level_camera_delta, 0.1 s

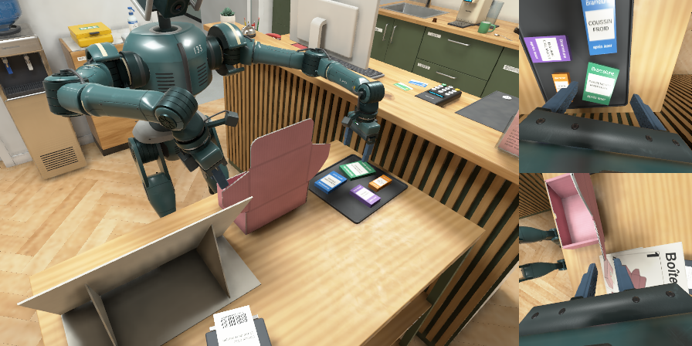R -84 479 578, 29 94 20, 59 -1 -81, 31. L 339 630 924, -2 100 0, -38 -1 92, 95. Base. Camera 728, 1 62 78, 100 -2 0

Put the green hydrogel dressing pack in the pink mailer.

R500499501 L501500500500500499500 B500500500
